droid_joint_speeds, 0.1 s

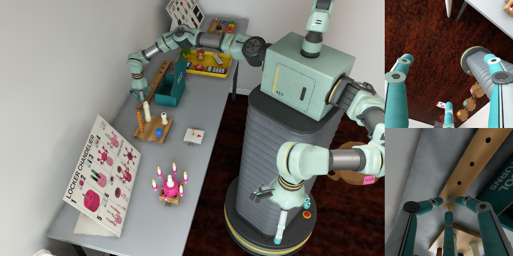R joints 56 82 -92 51 -89 71 4, 290 -747 57, 0 0 -100, -48 87 0, 29, tips 0 -22 146, 20 11 147, -20 11 147. L joints 115 37 -102 78 -113 121 -91, 556 257 402, 0 0 -100, 0 -100 0, 142, tips 0 82 147, 71 -41 147, -71 -41 147. Torso joints 424. Base. Camera 1043 420 1236, -48 -50 -72, -70 71 -2

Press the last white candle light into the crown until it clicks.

[-0.06, -0.05, 0.00, -0.07, 0.07, -0.05, -0.03, 0.80, 0.000, 0.000, 0.000, 0.000, 0.000, 0.000, 0.000, 0.000, 0.000, 0.00, 0.00, 0.00, 0.00, 0.00, 0.00, 0.00, 0.00, 0.000, 0.000, 0.000, 0.000, 0.000, 0.000, 0.000, 0.000, 0.000, 0.000, 0.000, 0.000, 0.00]
